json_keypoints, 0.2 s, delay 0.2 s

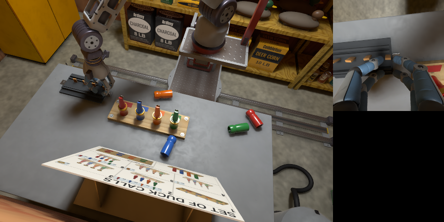R 739 -382 901, 6 -1 -100, 7 100 0, 20, tips 18 -18 147, 18 18 147, -18 18 146, -18 -18 146. Camera 1188 -26 1583, -52 -8 -85, -26 96 6
{"arm": {"points": [732.8, -380.6, 1020.7, 738.2, -401.3, 901.0, 740.7, -361.8, 900.8], "thumb": [18.4, -17.9, 146.8], "index": [18.4, 17.6, 146.8], "middle": [-18.4, 17.6, 146.2], "ring": [-18.4, -17.6, 146.4]}}

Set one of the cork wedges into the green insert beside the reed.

{"arm": {"points": [732.7, -380.7, 1016.7, 738.3, -398.3, 896.9, 740.5, -365.3, 896.8], "thumb": [18.4, -14.9, 146.8], "index": [18.4, 14.6, 146.8], "middle": [-18.4, 16.2, 146.2], "ring": [-18.4, -16.1, 146.4]}}
